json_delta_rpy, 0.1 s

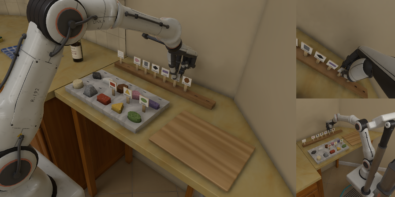R 801 -52 91, 5 0 -100, 100 -4 5, 1, tips 21 55 178, 35 77 179, 9 77 179, -14 58 93, -31 55 85. Base. Camera -27 -471 604, 67 46 -58, 59 -80 4

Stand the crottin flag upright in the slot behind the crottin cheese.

{"arm": {"position": {"x": 0.0, "y": -0.1, "z": -0.3}, "grip": 0.00, "thumb": {"thumb_x": 0.5, "thumb_y": 4.6, "thumb_z": -2.4}, "index": {"index_x": -0.7, "index_y": 0.1, "index_z": -0.9}, "middle": {"middle_x": -0.5, "middle_y": -1.5, "middle_z": -1.2}, "ring": {"ring_x": 0.0, "ring_y": 0.0, "ring_z": -2.0}, "little": {"little_x": -0.1, "little_y": 0.7, "little_z": -2.6}}}
